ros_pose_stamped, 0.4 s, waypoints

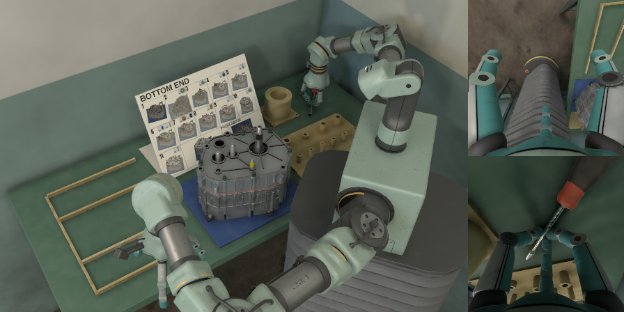R 316 -678 10, 0 0 -100, -100 -9 0, 4, tips 0 -14 146, 7 5 145, -5 5 145. L 409 367 313, 0 0 -100, 98 -19 0, 142, tips 0 82 146, 71 -41 147, -71 -41 147. Base. Camera 53 927 1295, 24 -67 -70, -94 -35 0
right_pose: {position: {x: 0.3163, y: -0.6781, z: 0.0098}, orientation: {x: 0.739, y: -0.674, z: 0.000, w: 0.002}}
right_gripper: {position: 0.0035}
right_thumb: {thumb_x: 0.0000, thumb_y: -0.0139, thumb_z: 0.1463}
right_index: {index_x: 0.0072, index_y: 0.0047, index_z: 0.1448}
right_middle: {middle_x: -0.0050, middle_y: 0.0046, middle_z: 0.1455}
left_pose: {position: {x: 0.4087, y: 0.3672, z: 0.3127}, orientation: {x: 0.772, y: 0.636, z: 0.000, w: 0.002}}
left_gripper: {position: 0.1421}
left_thumb: {thumb_x: 0.0000, thumb_y: 0.0817, thumb_z: 0.1464}
left_index: {index_x: 0.0706, index_y: -0.0409, index_z: 0.1468}
left_middle: {middle_x: -0.0714, middle_y: -0.0413, middle_z: 0.1468}
base: {forward: 0.0000, left: 0.0000, turn_left: 0.000}

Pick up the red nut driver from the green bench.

right_pose: {position: {x: 0.3182, y: -0.6381, z: 0.0108}, orientation: {x: 0.728, y: -0.685, z: 0.001, w: -0.002}}
right_gripper: {position: 0.0000}
right_thumb: {thumb_x: 0.0000, thumb_y: -0.0047, thumb_z: 0.1420}
right_index: {index_x: -0.0006, index_y: -0.0004, index_z: 0.1400}
right_middle: {middle_x: 0.0040, middle_y: -0.0024, middle_z: 0.1392}
left_pose: {position: {x: 0.4087, y: 0.3673, z: 0.3126}, orientation: {x: 0.772, y: 0.636, z: 0.000, w: 0.003}}
left_thumb: {thumb_x: 0.0000, thumb_y: 0.0817, thumb_z: 0.1468}
left_index: {index_x: 0.0705, index_y: -0.0408, index_z: 0.1468}
left_middle: {middle_x: -0.0711, middle_y: -0.0408, middle_z: 0.1467}
base: {forward: 0.0000, left: -0.0001, turn_left: 0.000}
